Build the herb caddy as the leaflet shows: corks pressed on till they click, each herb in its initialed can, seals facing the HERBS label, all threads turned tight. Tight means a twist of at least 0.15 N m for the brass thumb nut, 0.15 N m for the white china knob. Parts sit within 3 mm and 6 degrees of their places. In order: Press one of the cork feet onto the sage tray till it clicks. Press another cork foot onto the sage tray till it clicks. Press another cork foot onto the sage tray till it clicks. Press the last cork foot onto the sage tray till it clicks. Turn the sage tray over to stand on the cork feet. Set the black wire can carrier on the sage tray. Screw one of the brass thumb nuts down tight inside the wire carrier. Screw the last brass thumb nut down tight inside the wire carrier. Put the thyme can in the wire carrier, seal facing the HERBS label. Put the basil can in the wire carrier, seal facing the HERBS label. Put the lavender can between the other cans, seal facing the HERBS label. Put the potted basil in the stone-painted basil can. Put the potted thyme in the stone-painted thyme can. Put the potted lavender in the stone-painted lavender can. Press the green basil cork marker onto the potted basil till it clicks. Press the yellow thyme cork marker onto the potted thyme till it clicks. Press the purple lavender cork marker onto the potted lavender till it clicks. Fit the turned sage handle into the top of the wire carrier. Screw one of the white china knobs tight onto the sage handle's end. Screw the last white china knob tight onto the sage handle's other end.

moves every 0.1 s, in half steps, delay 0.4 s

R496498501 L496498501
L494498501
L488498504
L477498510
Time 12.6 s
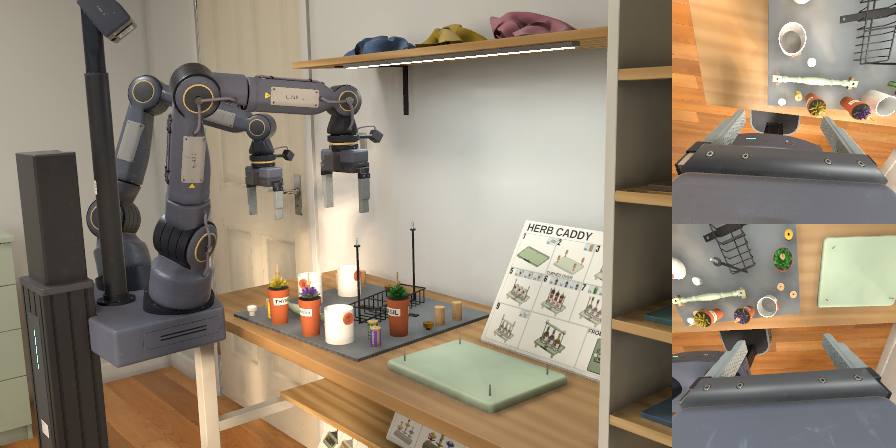C510 R500560644500600500564500423110e427494617 L447575723500600500564500423110e373493736

L464498516
L453498522
L445496525
R498498500 L436496530
L426496534
L420496535
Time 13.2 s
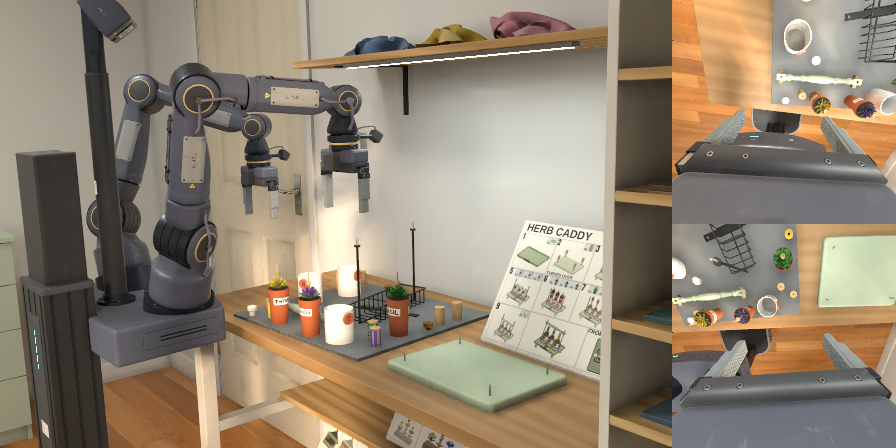C510 R500560644500600500564500423110e427494617 L443575725500600500564500423110e369492737

L417496538
L411496540
L409496541
L405496541
L405496541
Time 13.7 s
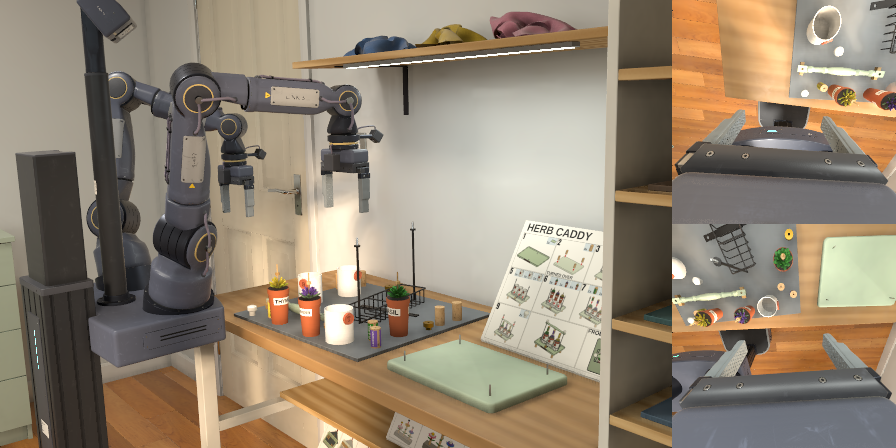C510 R500560644500600500564500423110e427493618 L425574733500600500564500423110e351490741

L410496543
L413496540
L417496538
L420496535
L426496534
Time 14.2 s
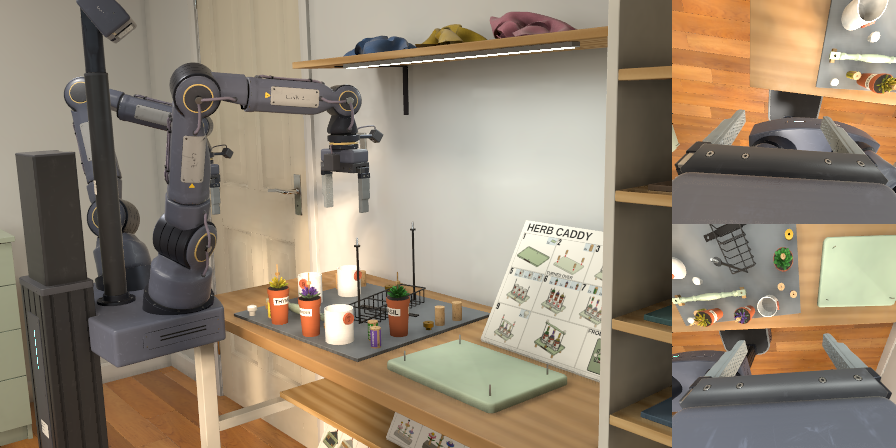C510 R500560644500600500564500423110e427493618 L401573744500600500564500423110e325494743

L432496531e439534487
L444496527e450532490
L455498521
L466498516
L475498510
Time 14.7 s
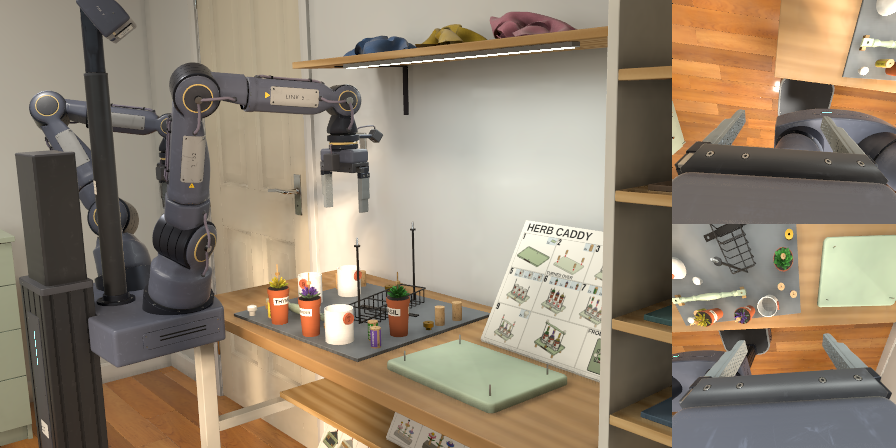C510 R500560644500600500564500423110e427493618 L379573754500600500564499423110e303503739

L487500506
hold
hold
hold
B499495506
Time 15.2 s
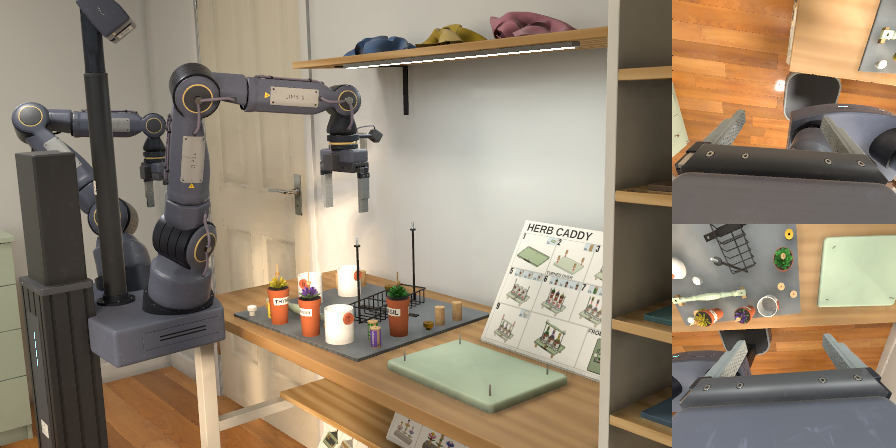C510 R500560644500600500564500423110e427494617 L368572759500600500564500423110e293509736

B497482521
B494467538
L503496491 B493455551
B492451557
B493456552
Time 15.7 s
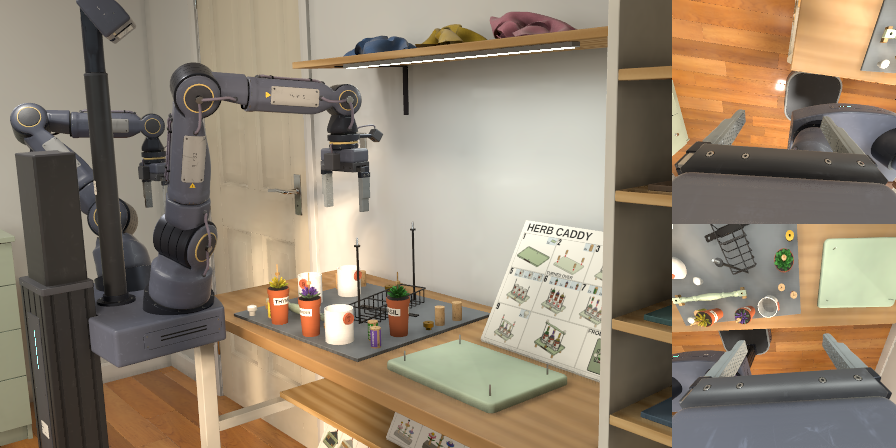C510 R501560646500600500565500424110e428494617 L366573759500600500565500424110e293509735

B494465542
B497481522
hold
hold
hold
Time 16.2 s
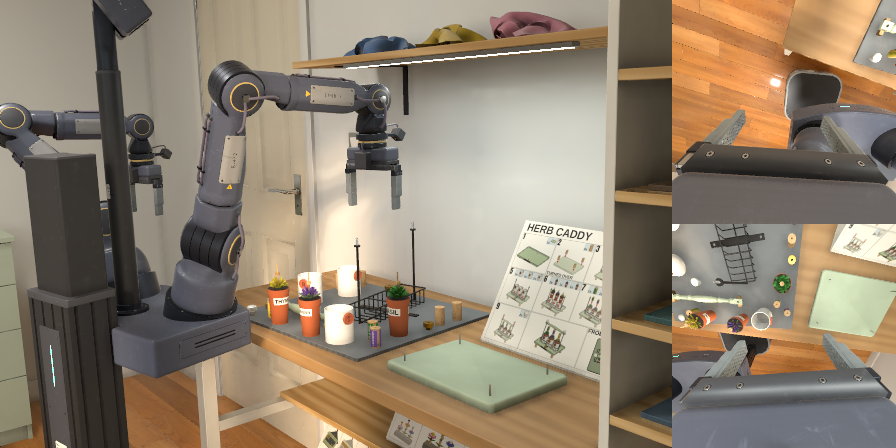C510 R517560650500600500578500437110e449494610 L364572736500600500578500437110e295509702

hold
hold
hold
hold
R497490521500500500460
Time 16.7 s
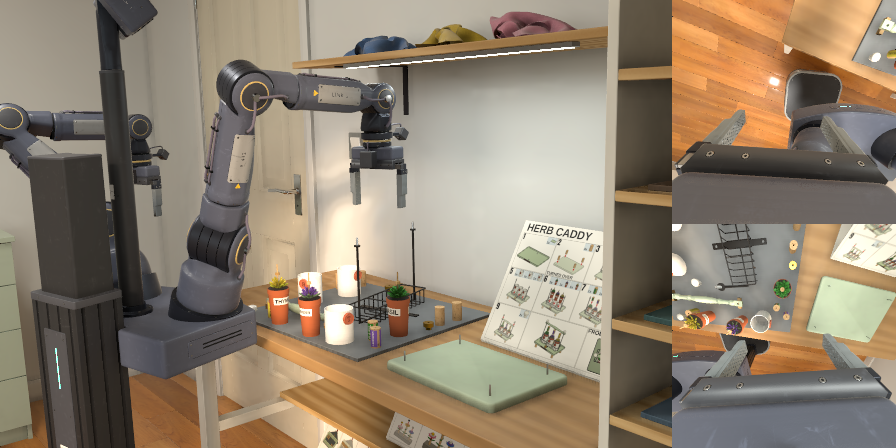C510 R519560652500600500579500439110e454494609 L363572735500600500579500439110e296509695

R495484545502498500460
R495494582504496499460
R493508608504496497500
R491520623504494497460
R490526631508492497460
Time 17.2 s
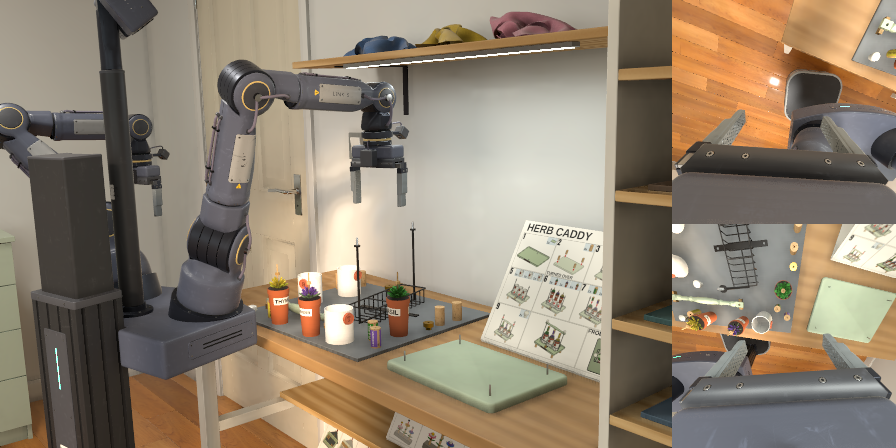C510 R519559655500600500579500439110e454493610 L364572734500600500579500439110e296509695

R490530629508492497473
R492532627508492497500
R492536629510490496500
R492538627510490496500
R491540625509490494500
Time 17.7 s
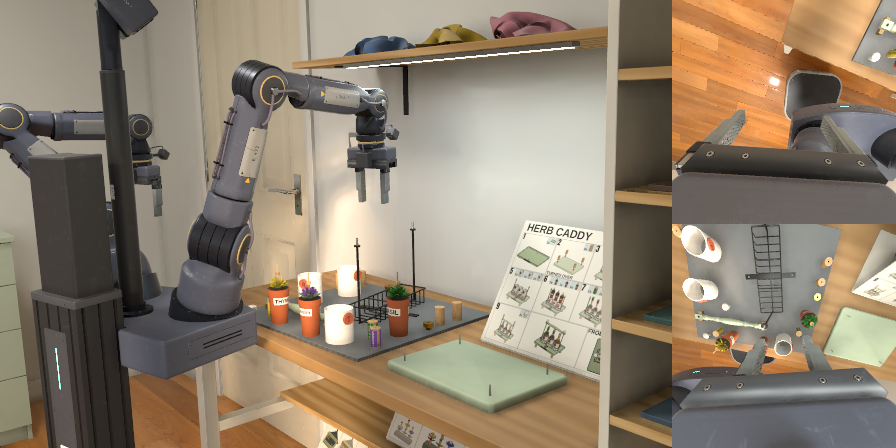C510 R517563686501600504583501444045e459492628 L364572734500600500579500439110e296509695

R491542625509490494500
R491546621509492494500
R493548621509492494500
R493552621509490494500
R494556616509490494500e506560588
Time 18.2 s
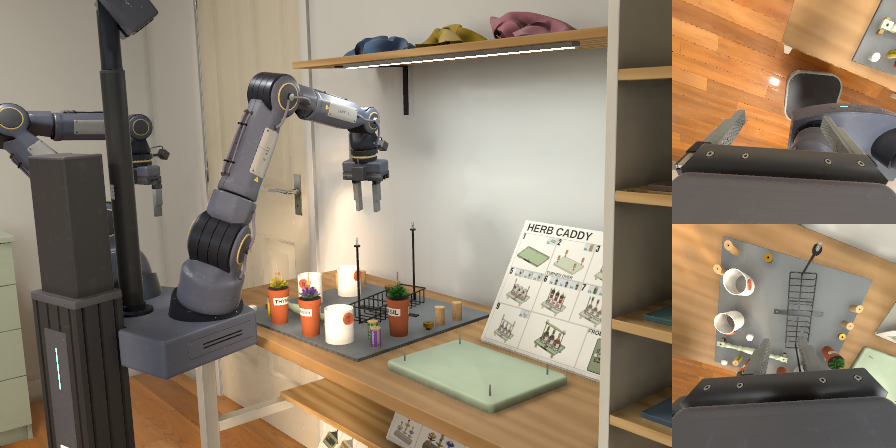C510 R514574721504599511587502452040e463497653 L364572735500600500579500439110e296509695

R494562616509492494500
R494566614509492494500
R495574608508492497500
R496584600506494497500
R498592579505496495500
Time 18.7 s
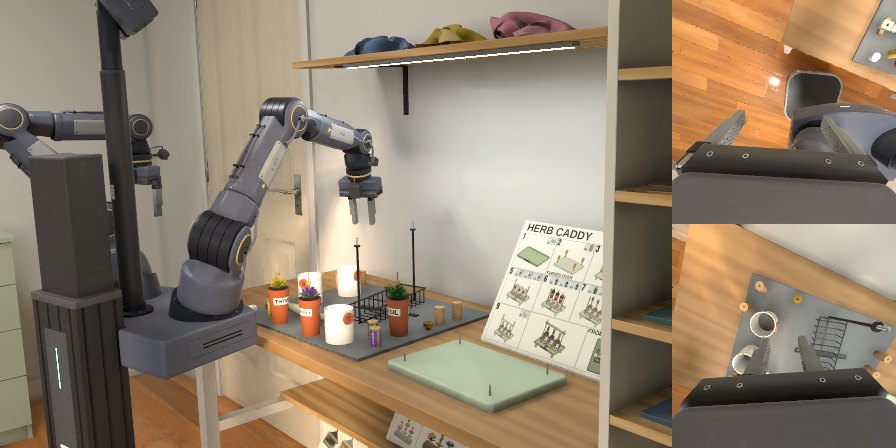C510 R512588754507598518591501459040e466510677 L363572735500600500579500439110e296509695

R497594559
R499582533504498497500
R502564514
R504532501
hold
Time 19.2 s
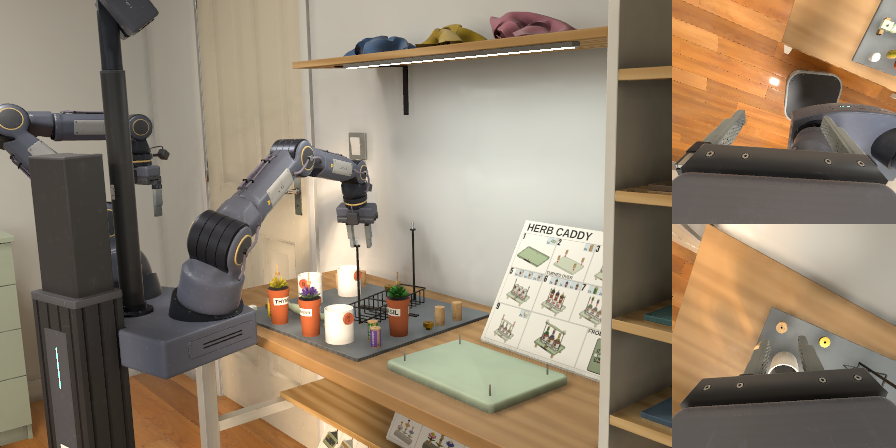C510 R510611780509597523593500464040e468535698 L363572735500600500579500439110e296510695

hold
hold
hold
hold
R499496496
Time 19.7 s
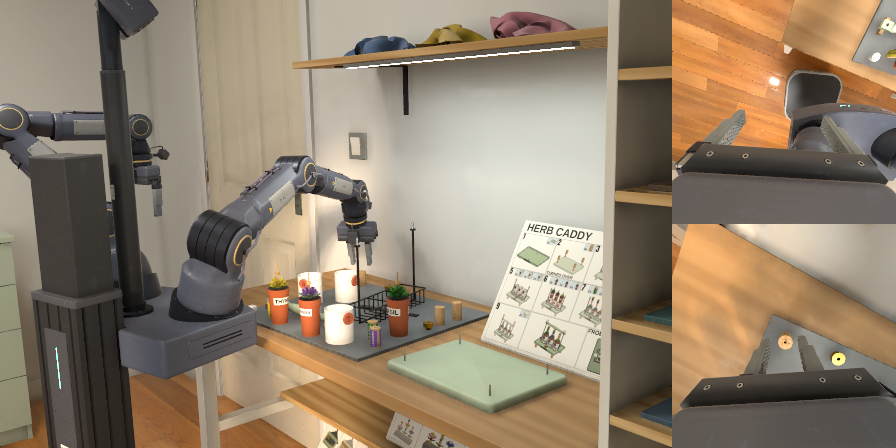C510 R510623783509597524594500465040e469546702 L363572735500600500579500439110e296510695

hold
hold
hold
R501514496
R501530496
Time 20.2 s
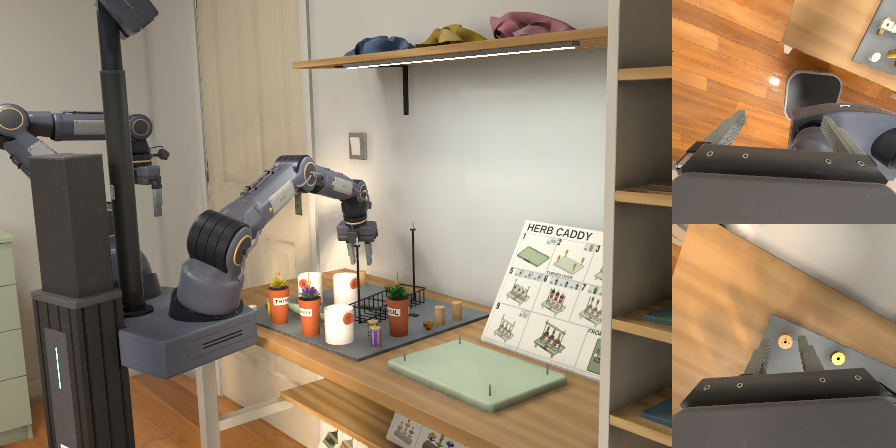C510 R510622783509597524594500465040e469545702 L363572735500600500579500439110e296510695

R501540496
R500542498
R500538498
R500530498
R502516498
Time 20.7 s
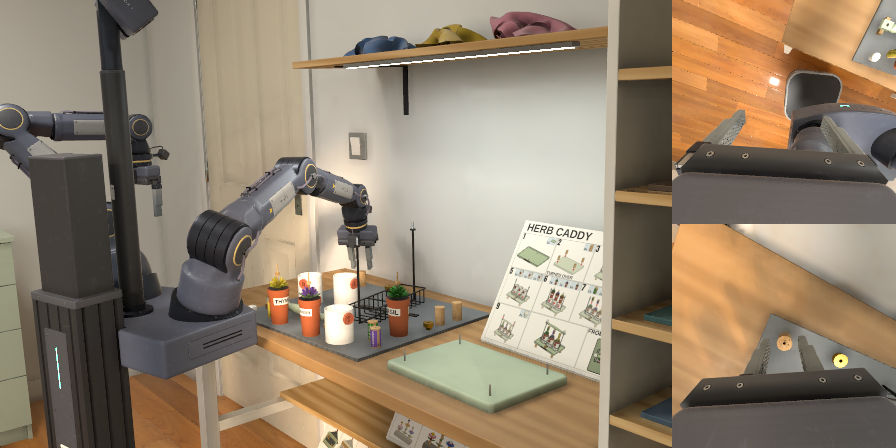C510 R510627783509597524594500465040e469546702 L363572735500600500579500439110e296510695

hold
R500500498
hold
hold
hold
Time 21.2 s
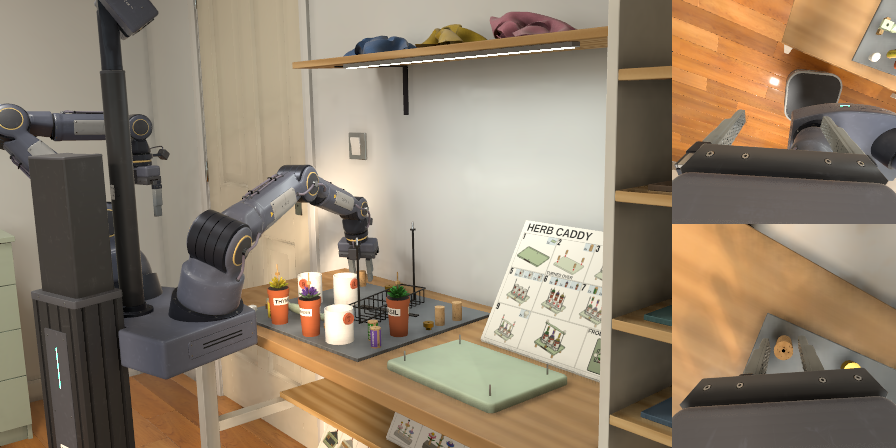C510 R510635783509597524594500465040e470551703 L363572735500600500579500439110e296510695

R499498496500500500460
hold
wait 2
R500498498
hold
hold
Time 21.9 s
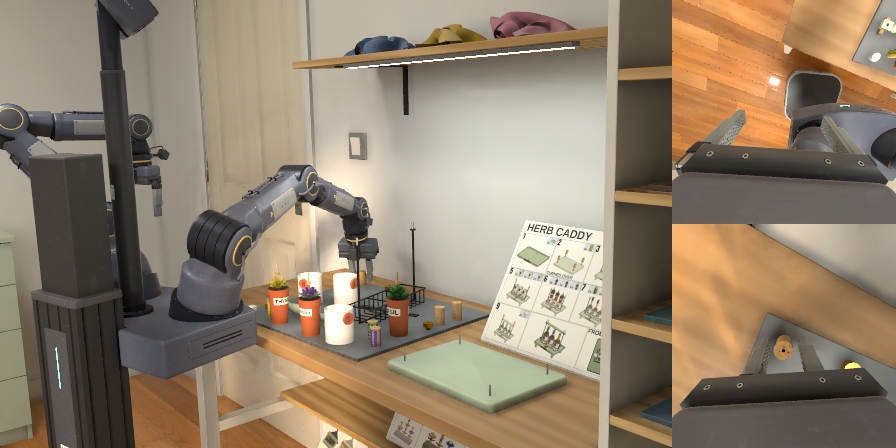C510 R510635783509597524594500465040e470551703 L363572735500600500579500439110e296510695

hold
R500484498
R500458498
R499426496
R501398496
R510394474500502502500
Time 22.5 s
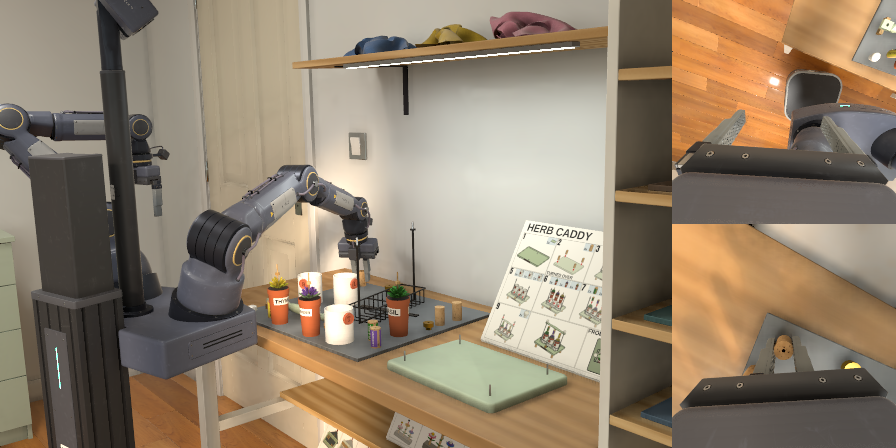C510 R510635783509597524594500465023e470551703 L363572735500600500579500439110e296510695

R527404439500508500500
R542428406500514500500
R549450389500516500500
R552470382500518500500e506428436
R552478378498522500500
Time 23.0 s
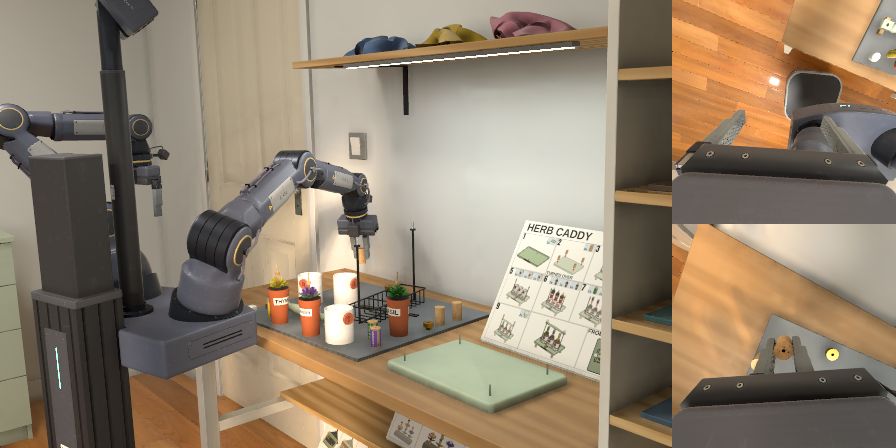C510 R511615781509597524593500465023e469540699 L363572735500600500579500439110e296510695

R552484378498524500500
R552488380500524500500
R554492380500526500500
R554494378498528500500
R554498380498528500500
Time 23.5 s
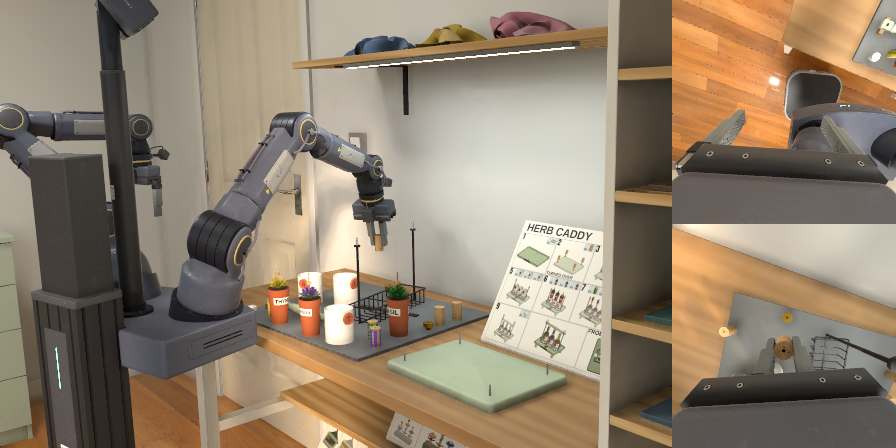C510 R524602752513596523587500450023e471517681 L363572735500600500579500439110e296509695

R554500378500528500500
R553500376500530500500
R552502380500530500500
R552504380500530500500
R554504378500530500500
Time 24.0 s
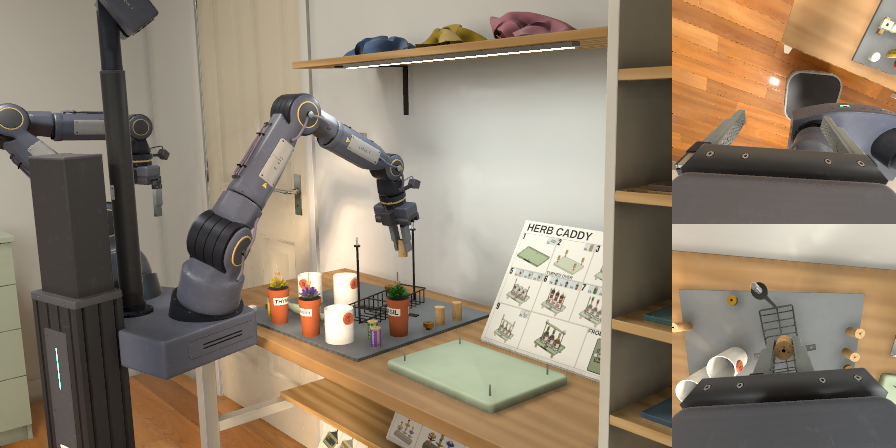C510 R539601720518597518572500430023e474508665 L363572735500600500579500439110e296509695

R552506380500530500500
R550508381500530500500
R550506381500528500500
R550508381498528500500
R552510378498530498500e531520481
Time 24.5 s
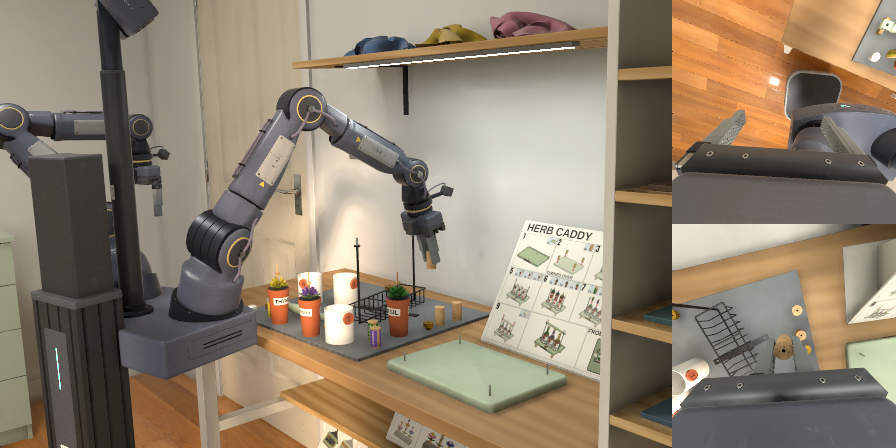C510 R554602687523597513549500413023e478505653 L364572734500600500579500439110e296509695

R552512378500530498500e535524480
R552510378500526500500e540530473
R552512378500526500500e542536471
R550514381500524498500
R550516381500524498500
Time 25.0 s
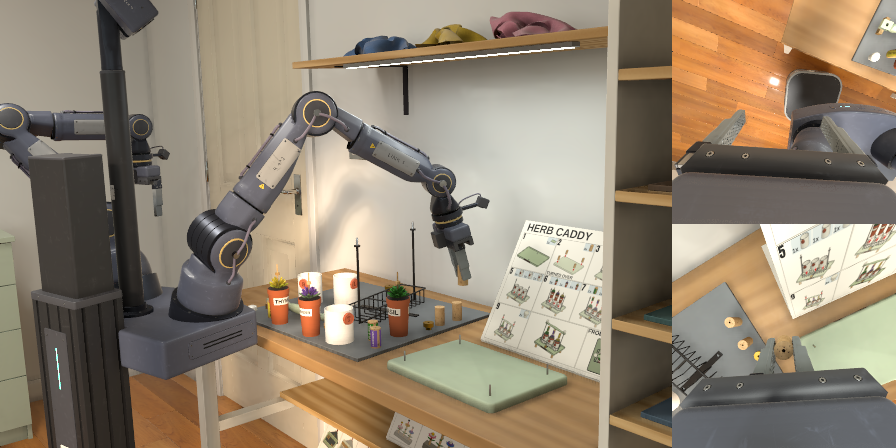C510 R568604655525597506523500403023e486509645 L364572734500600500579500439110e296509695

R550516383500522498500
R550518383500520500500
R549520385500518500500
R545522390500516498500
R535526413500512498500
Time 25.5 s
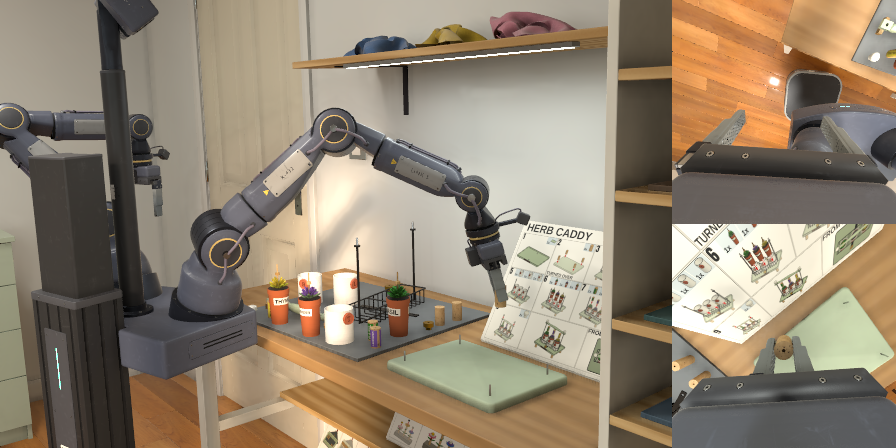C510 R583609622526597500499500400023e498519636 L364572734500600500579500439110e296509695

R521534444
R510528474500502498500
hold
hold
R498496500
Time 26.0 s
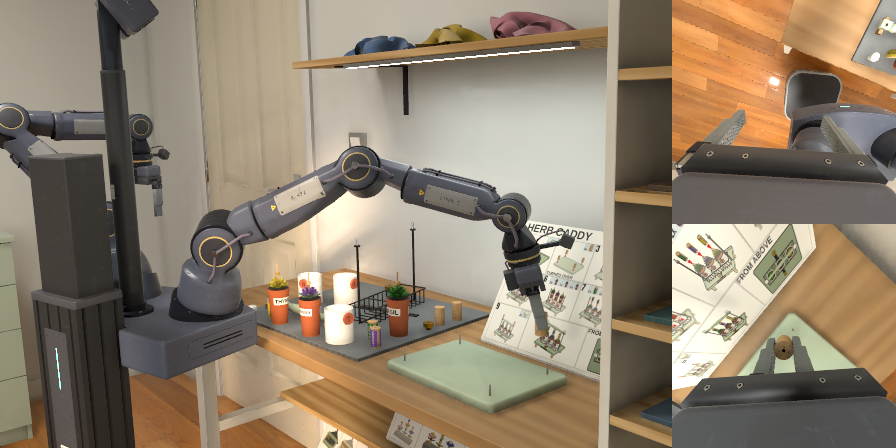C510 R595615592525597496483500401023e510540622 L364572734500600500579500439110e296509695

hold
hold
hold
hold
R496496503
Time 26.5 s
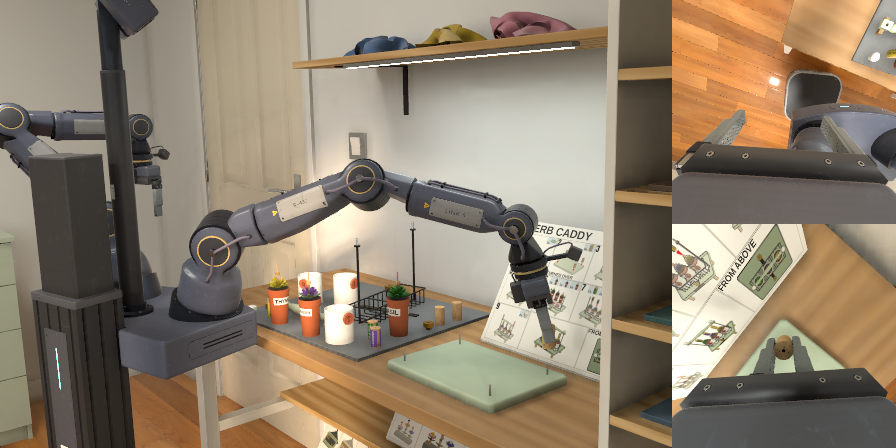C510 R597619589525597495482500402023e511544620 L364572734500600500579500439110e296509695

hold
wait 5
R496508501
R496520501
R496526501
R498526498
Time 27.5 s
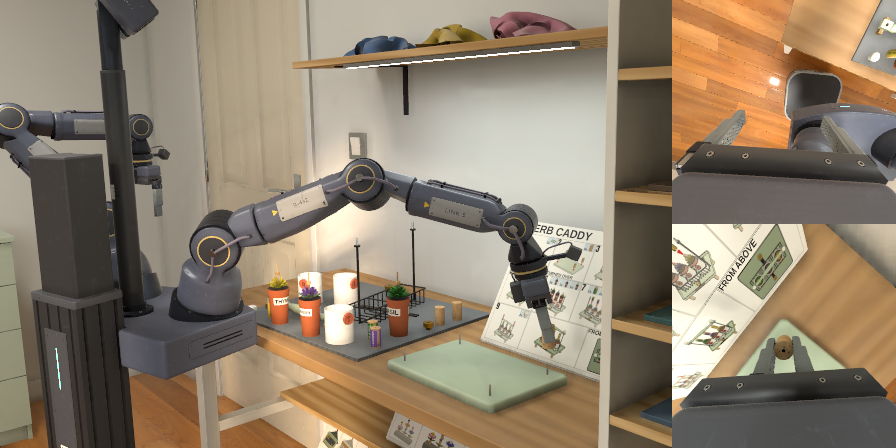C510 R597619589525597495482500402023e511544620 L364572734500600500579500439110e296509695

R498522498
R498518500
R498516500
R498514498
R498508498
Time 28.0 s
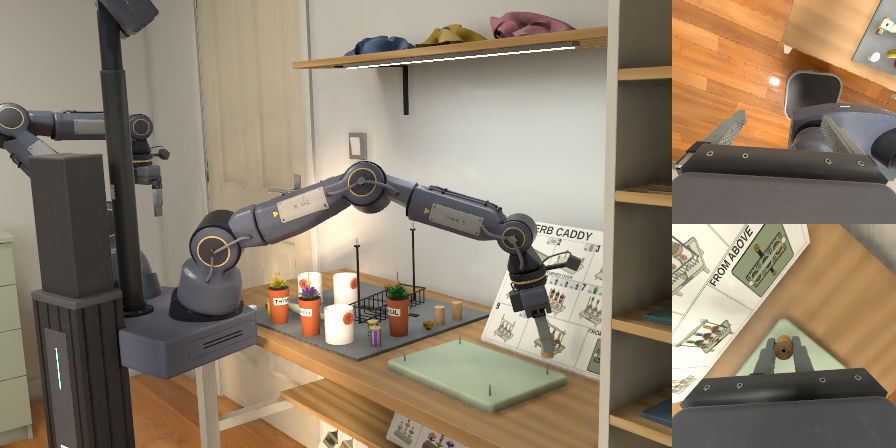C510 R597624589525597495482500402023e512546620 L364572734500600500579500439110e296509695

hold
hold
hold
R498506500
R498518500
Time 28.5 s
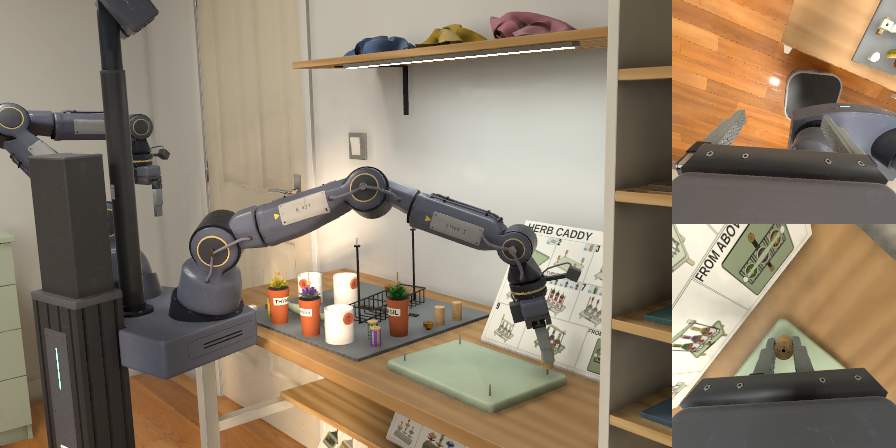C510 R597629589525597495482500402023e512548620 L364572734500600500579500439110e296509695

R498524500
R498524500
R498518500
R496522501
hold
hold
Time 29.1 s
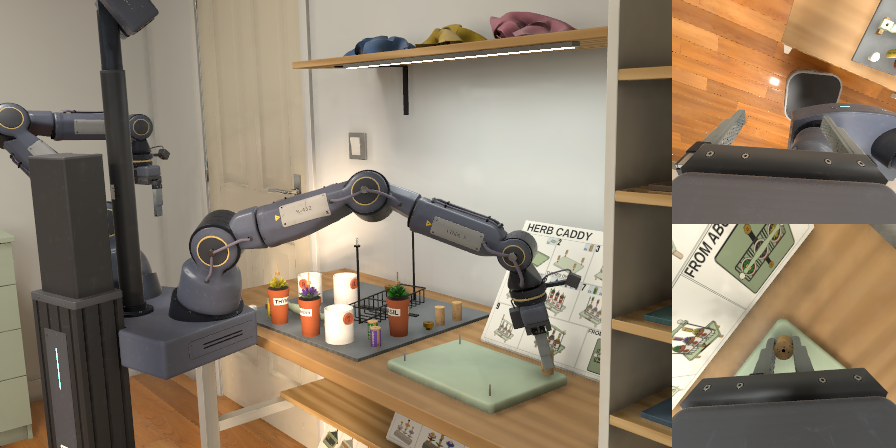C510 R597633589525597495482500402023e513550619 L364572734500600500579500439110e296509695

R498510500
R496500501
R496492501
R496484501
R498482500
hold
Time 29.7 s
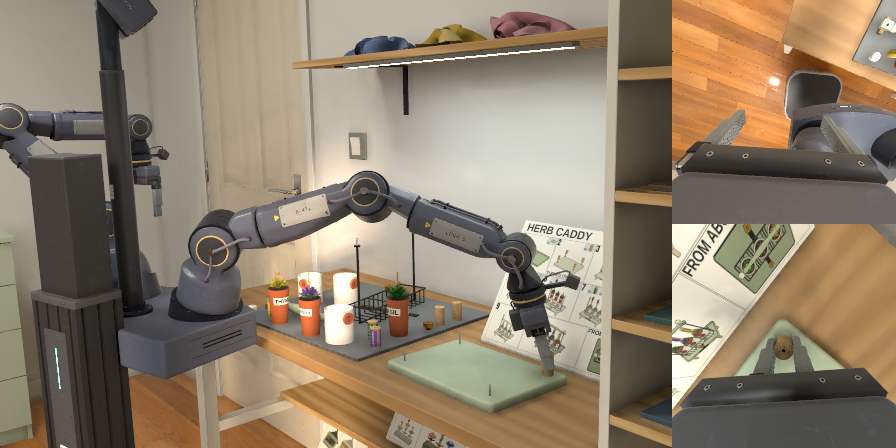C510 R597633589526596495482500402023e513550619 L363572734500600500579500439110e296509695

hold
hold
hold
hold
hold
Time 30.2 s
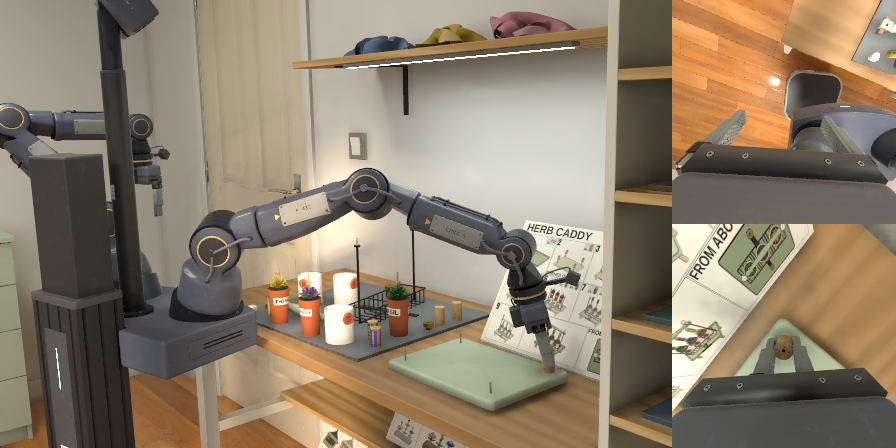C510 R597631589526596495482500402023e513549620 L364572734500600500579500439110e296509695

R496504501
R496512501
hold
R498500500
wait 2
R498500500500500498517
hold
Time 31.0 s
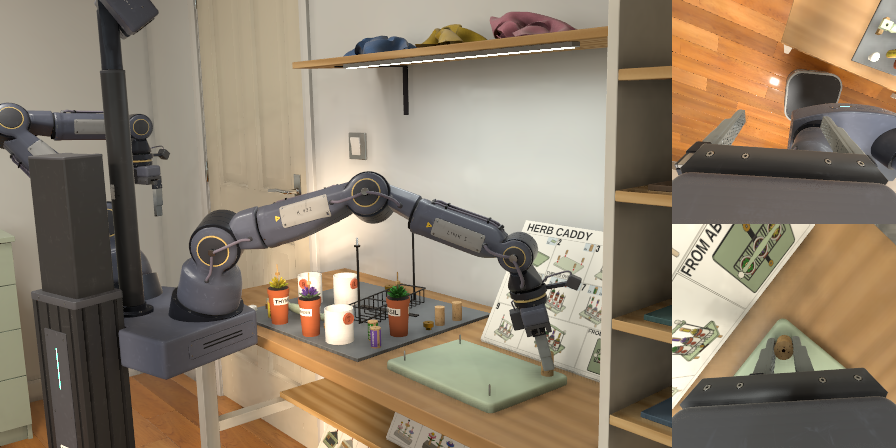C510 R597633589525597496482500402023e513551619 L364572734500600500579500439110e296509695

hold
hold
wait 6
R498482500
R498456500
R496426511500498500500
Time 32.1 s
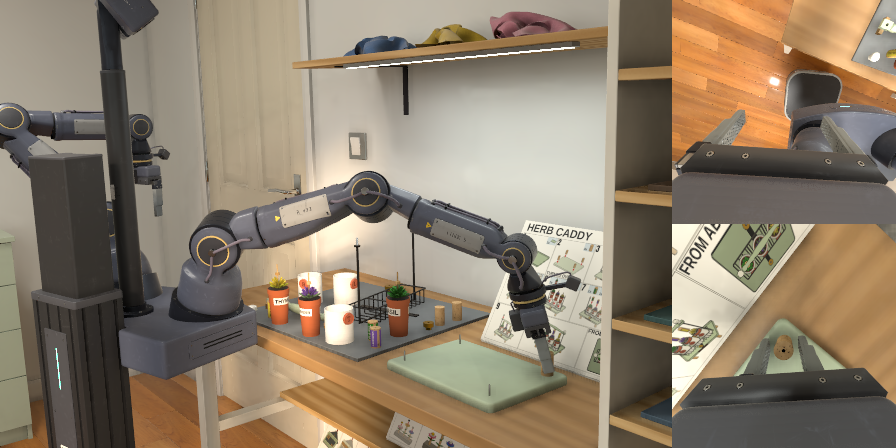C510 R597633589525597495482500402040e513550619 L364572734500600500579500439110e296509695

R489408532498496502500
R479404562499492504500e477432544
R471414588497486507500e473432557
R468426604497480509500e471436557
R465436613498476511500
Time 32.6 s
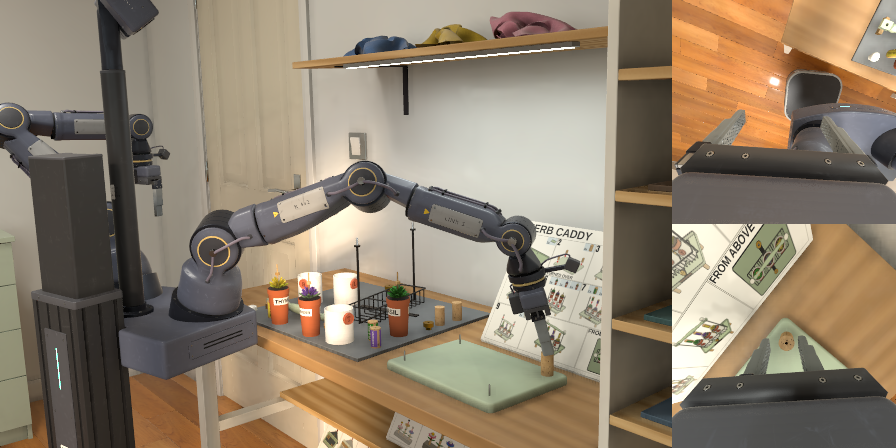C510 R596622591525597496483500401040e512545620 L364572734500600500579500439110e296509695

R464446617498476511500
R463450621496474513500
R462454619496472513500
R462460619498472512500
R463464621500472512500
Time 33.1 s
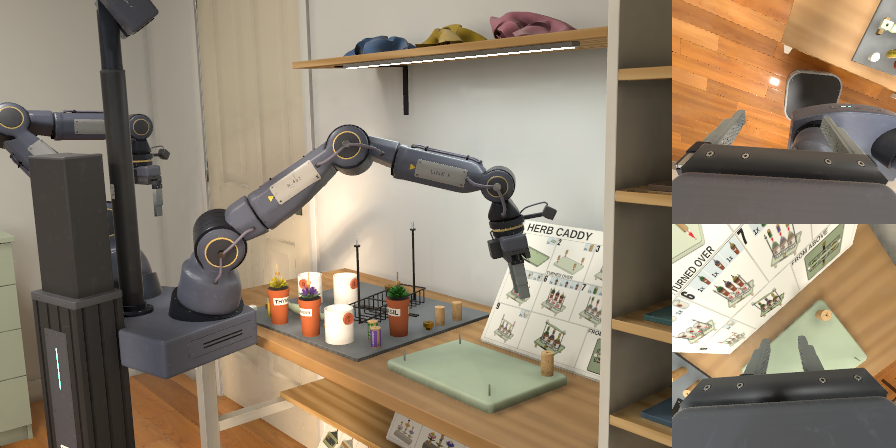C510 R589602617519598497500497400040e504527634 L364572734500600500579500439110e296509695

R463468623500472510500
R461476626500474510500
R460482628502474510500
R461494626502476510500
R463510621501480508500
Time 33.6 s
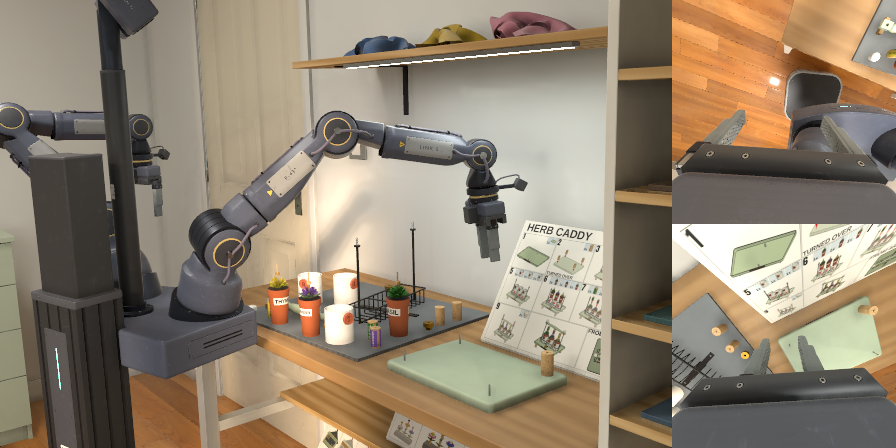C510 R579591650509600498526496404040e496519646 L364572734500600500579500439110e296509695

R470542602501484506500
R481582562501490504500
R489612530
R495620507e514538522
R498604498502500500500e515538518
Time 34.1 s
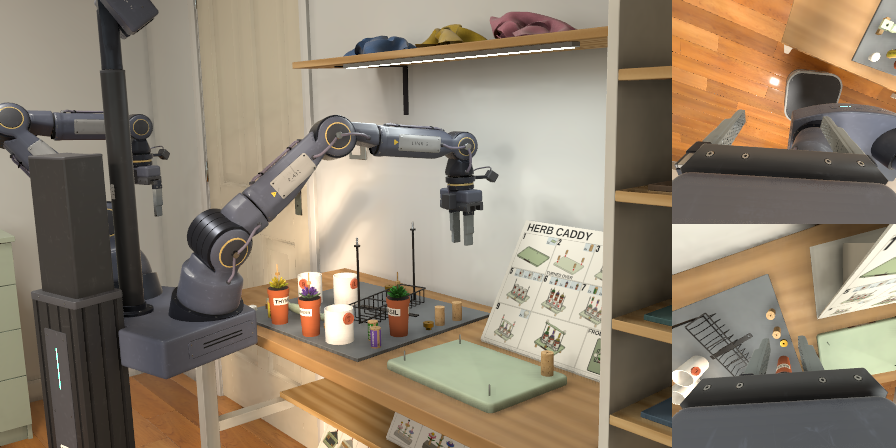C510 R569590684502600499547499412040e494522659 L364572735500600500579500439110e296509695

R500582498
R500550498
R500518498
hold
hold
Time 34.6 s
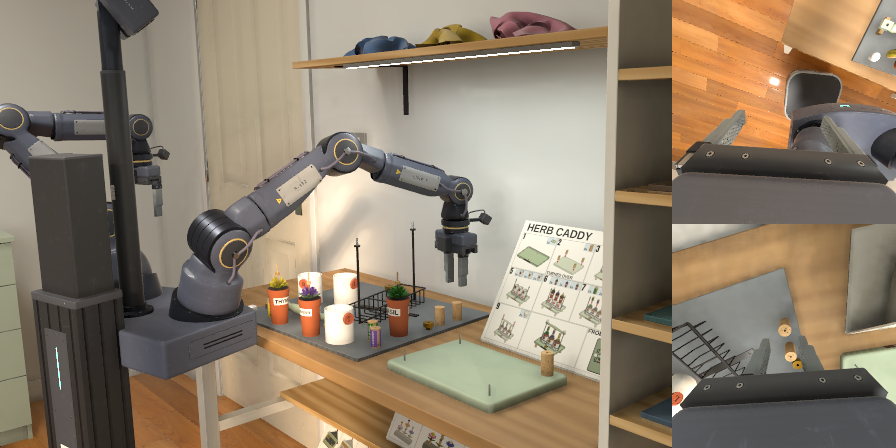C510 R567619690500600500549500413040e497531666 L364572734500600500579500439110e296510695

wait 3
R500500498
hold
hold
R498498498
hold
R498510498
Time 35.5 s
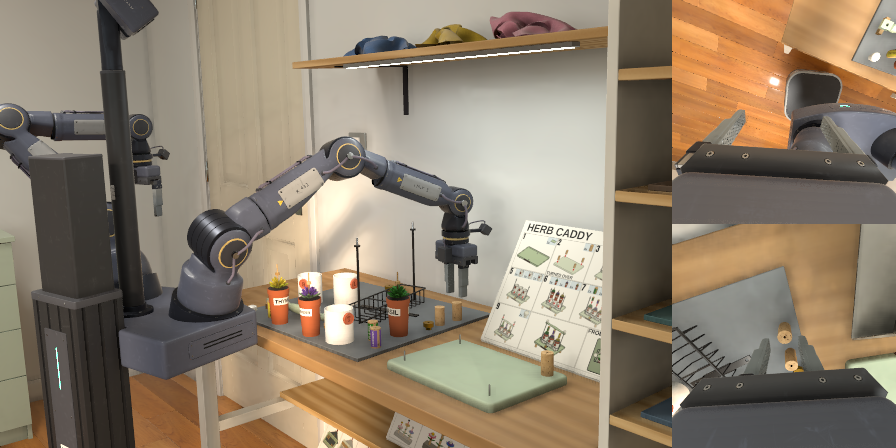C510 R567623690500600500549500413040e498534667 L364572734500600500579500439110e296509695

R500534498
R500552498
R500556498
R498542498
R498518498
hold
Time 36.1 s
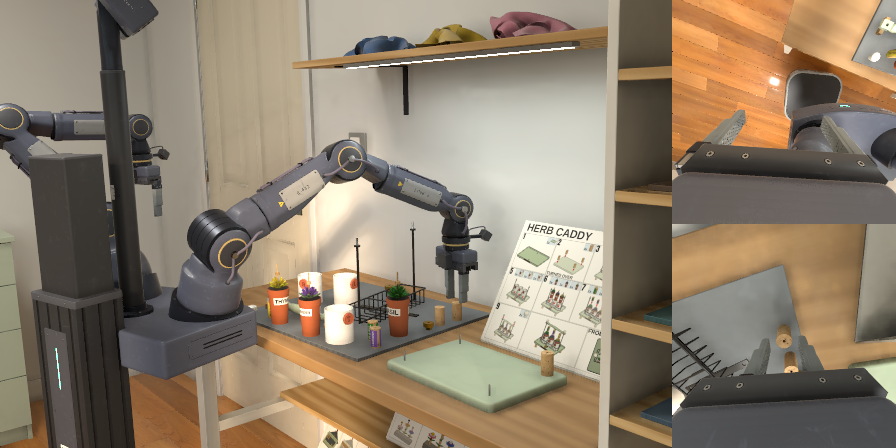C510 R567628690500600500549500413040e499536667 L364572734500600500579500439110e296509695

hold
hold
R500498500500500500460
hold
hold
hold
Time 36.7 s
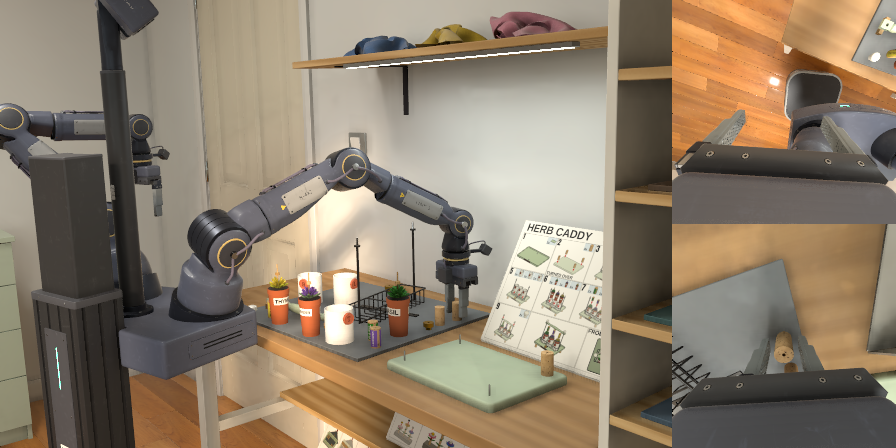C510 R567636690500600500549500413040e501540668 L364572734500600500579500439110e296510695

hold
hold
R498484498
R497460496
R498444472500504500500
R497442432500512500500
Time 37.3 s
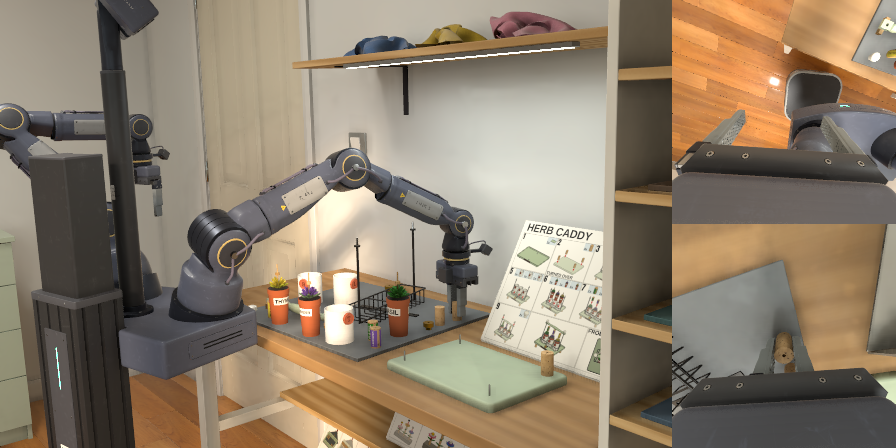C510 R567636690500600500549500413023e501541668 L364572734500600500579500439110e296509695

R496450397500520500500
R495462381500524500500
R495472377500526500500
R496476373500530500500
R496480371500534500500
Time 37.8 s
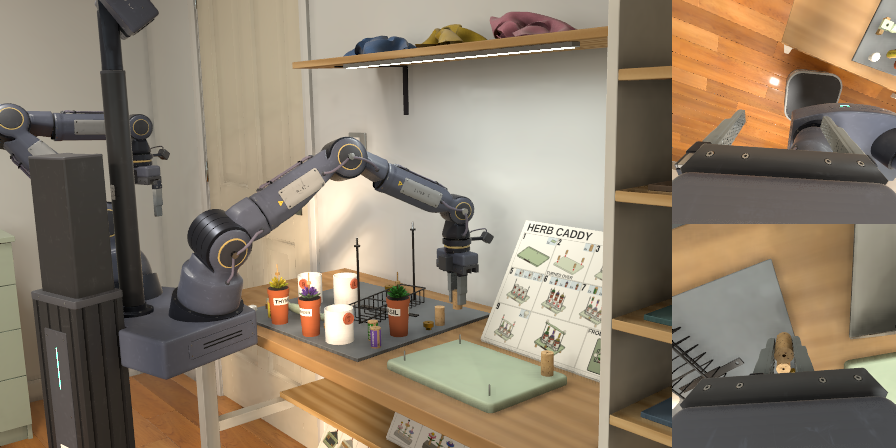C510 R567626683500600500546500411023e499532664 L364572735500600500579500439110e296509695

R494482371500536502500e499484458
R494484373500538502500e502490459
R496486371498538500500
R496488371498538500500
R495490369500538500500
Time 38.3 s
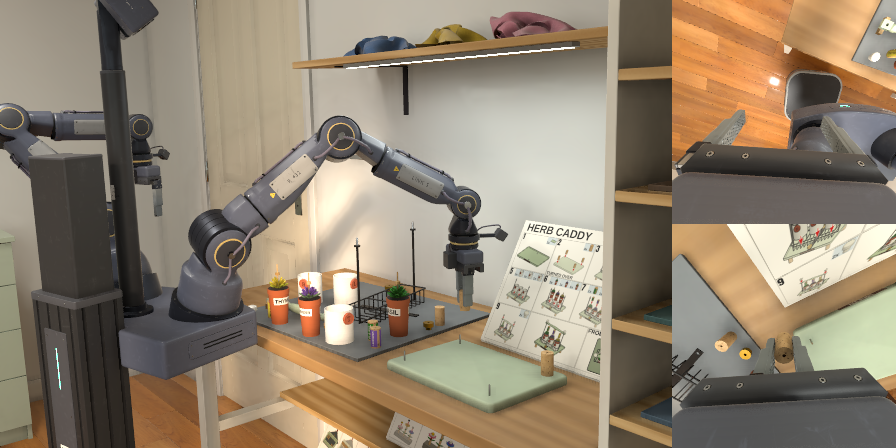C510 R566618650501600500521500402023e497521648 L364572734500600500579500439110e296509695

R494490371500536498500
R494492373500534498500
R494496373500532500500
R496498371500530500500
R496502375500528500500
